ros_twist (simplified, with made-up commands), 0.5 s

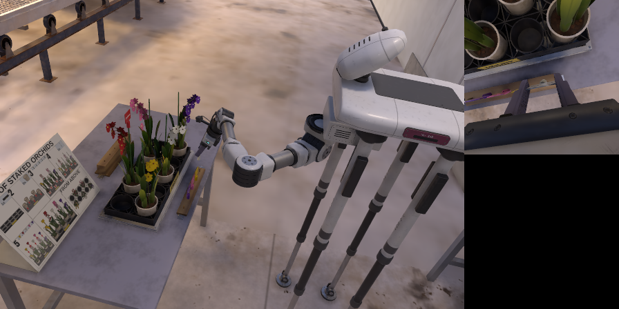R 717 -60 133, 42 -1 -91, -1 -100 0, 44. Base. Camera 448 1187 1107, 8 -79 -61, -97 -19 13

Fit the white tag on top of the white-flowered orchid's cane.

twist: {linear: {x: 0.051, y: 0.027, z: 0.222}, angular: {x: 0.00, y: 0.00, z: -0.08}}
gripper: {position: 0.037}
cmd_vel: {linear: {x: 0.000, y: 0.000}, angular: {z: 0.000}}
